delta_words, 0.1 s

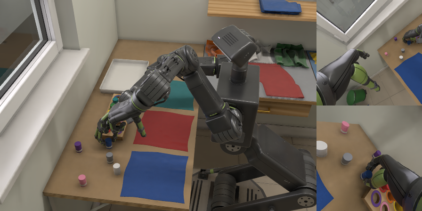R -231 1099 1144, -1 100 0, -96 -1 -29, 29, tips 15 25 124, 24 69 125, 6 70 125, -10 40 66, -22 39 59. L -111 749 822, 0 100 0, 97 0 -23, 96, tips 15 12 123, 23 -106 124, 6 -106 125, -10 -40 66, -22 -39 60. Base. Camera 1141, -1 62 78, 100 1 0

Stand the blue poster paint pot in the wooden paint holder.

R right 0 close 7t500504500i500496500m500496500r500500500l500500500 L right 0t500500500i500500500m500500500r500500500l500500500 B500500500
